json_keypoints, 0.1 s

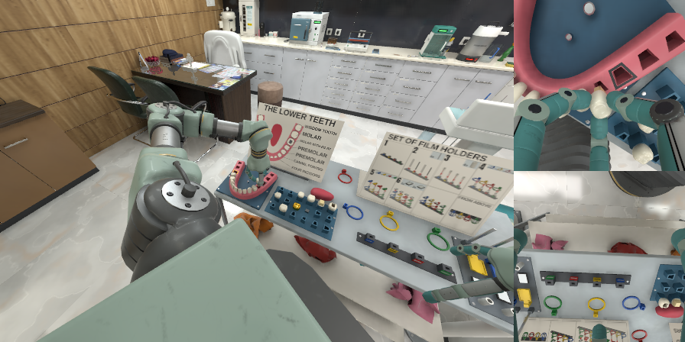R 436 -119 255, 0 0 -100, 0 100 0, 142, tips 0 -82 147, 71 41 147, -71 41 147. L 363 465 78, 0 0 -100, 99 13 0, 17, tips 0 16 146, 15 -8 146, -14 -8 146. Base. Head 54 46. Camera 73 68 648, 40 56 -72, 81 -58 0
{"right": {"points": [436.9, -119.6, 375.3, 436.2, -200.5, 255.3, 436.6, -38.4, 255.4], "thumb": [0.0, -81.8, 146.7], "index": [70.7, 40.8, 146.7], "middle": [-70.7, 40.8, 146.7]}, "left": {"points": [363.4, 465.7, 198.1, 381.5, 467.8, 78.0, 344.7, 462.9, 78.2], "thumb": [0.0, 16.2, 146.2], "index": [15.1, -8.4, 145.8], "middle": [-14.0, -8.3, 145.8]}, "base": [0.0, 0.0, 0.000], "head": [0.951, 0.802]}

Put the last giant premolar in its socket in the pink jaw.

{"right": {"points": [436.6, -119.6, 375.5, 436.0, -200.5, 255.4, 436.3, -38.4, 255.6]}, "left": {"points": [362.7, 464.2, 197.3, 374.0, 466.4, 77.3, 351.9, 463.1, 77.2], "thumb": [0.0, 6.5, 142.1], "index": [2.5, -2.0, 139.2], "middle": [-2.8, 0.4, 138.9]}, "base": [0.1, 0.0, 0.000]}
